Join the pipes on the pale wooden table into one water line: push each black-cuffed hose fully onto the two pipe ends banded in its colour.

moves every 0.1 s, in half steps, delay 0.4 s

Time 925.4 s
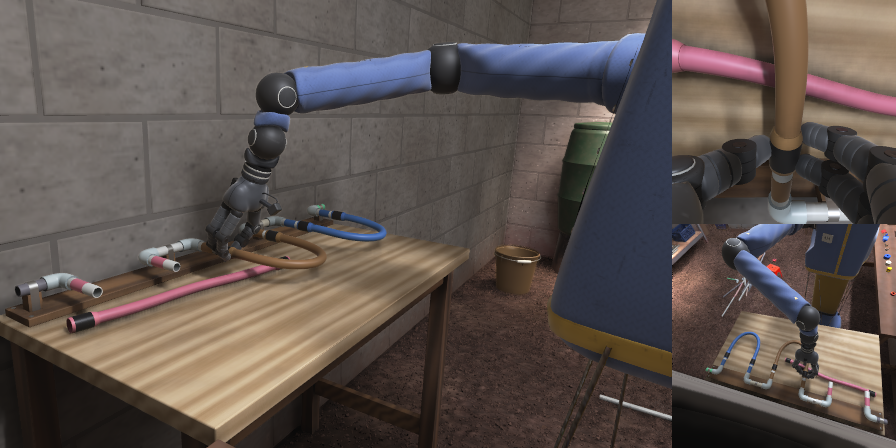C514 R442584519466593514448493415020t500479676i515522678m485521678e564481558

R477496514
R474496516e491500493
R500498498500500500500e502504502
R500496498500502502500e506502505
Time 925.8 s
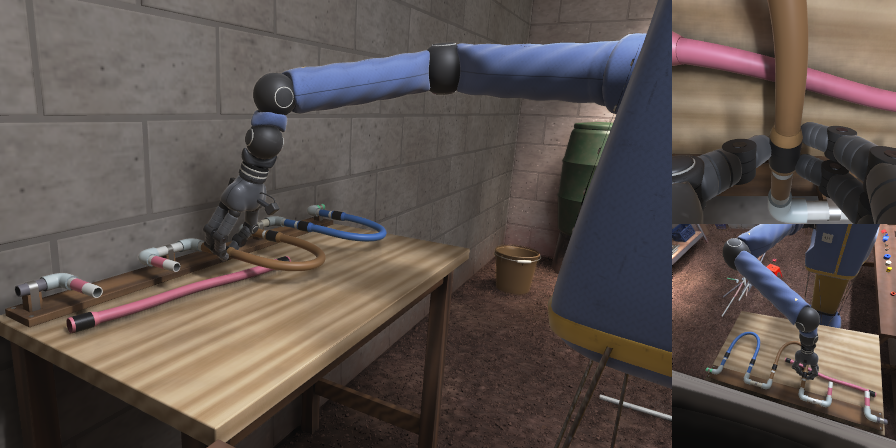C514 R441585520466593513448493415020t500479676i515522678m485521677e563481558

Re502504502
hold
hold
hold
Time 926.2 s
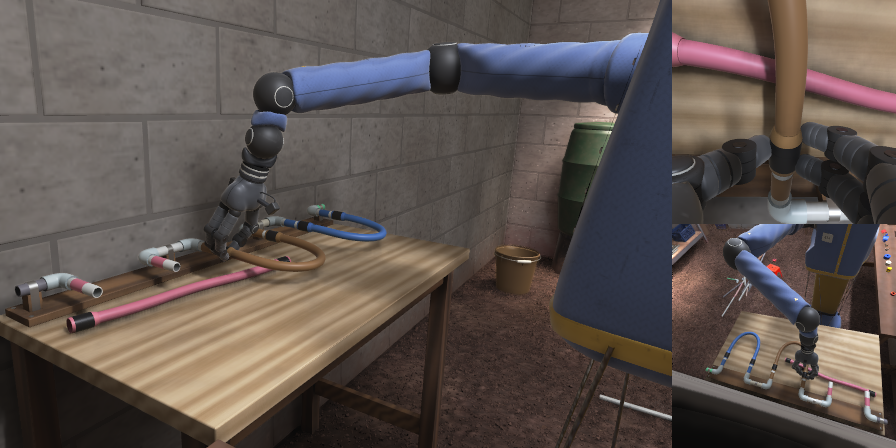C514 R441585520466593513448493415020t500479676i515522678m485521677e563481557

R500496498502500502500
R504496496
R504496496
hold
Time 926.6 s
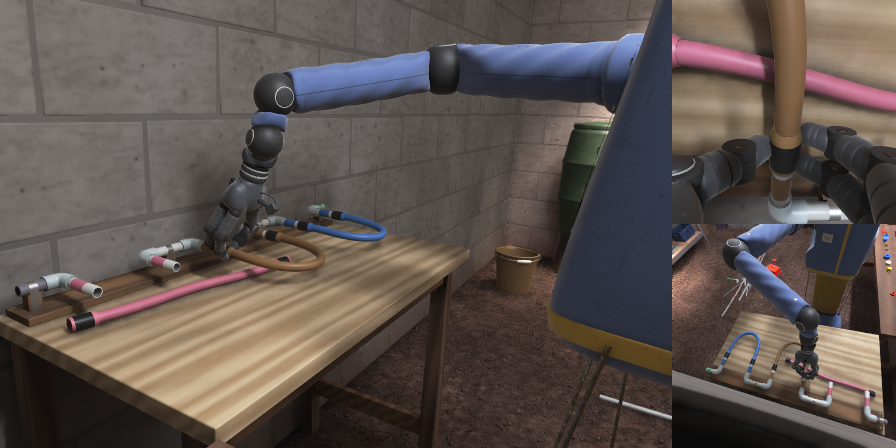C514 R441585520466593513448493415020t500479676i515522678m485521677e563481558

hold
Rt500512496i500490497m500490497
Rt500499500i500499500m500499500
R502496498t500499500i500501500m500501500
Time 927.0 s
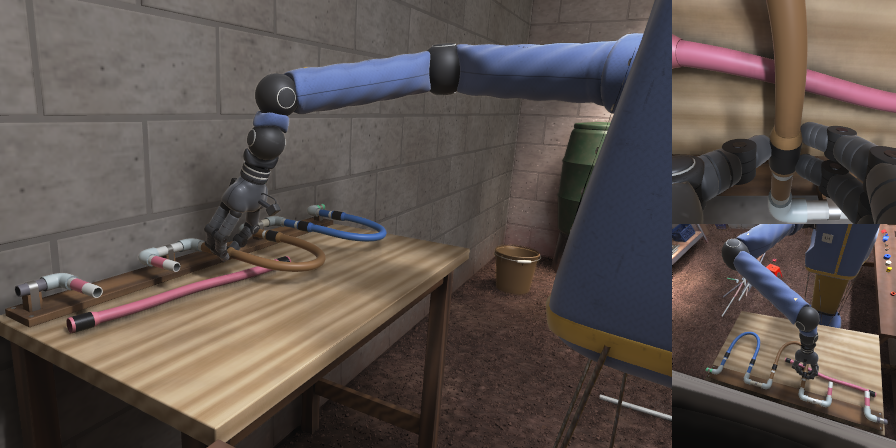C514 R441585520465593514448493415020t500479676i515522678m485521678e564481558

Rt500498500i500502500m500502500
Rt500497499i500503499m500503499
Rt500492500i500507499m500508499
Rt500487500i500513499m500514499
Rt500489501i500510500m500511500
Rm500506501
Ri500501501
